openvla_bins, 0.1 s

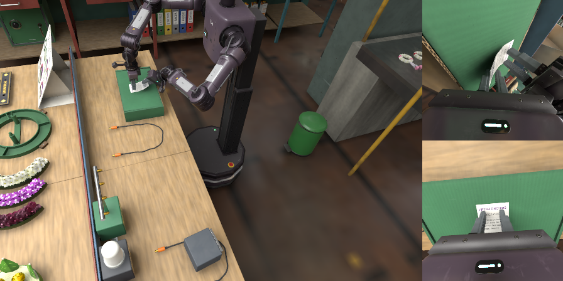R -451 -320 1641, -13 64 76, -33 -75 58, 30. L -385 -339 1657, -81 14 57, -58 -32 -74, 12. Base. Camera 1187, 9 -64 -76

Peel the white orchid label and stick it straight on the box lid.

127 130 130 128 128 128 70 128 128 128 128 128 128 28 128 128 128
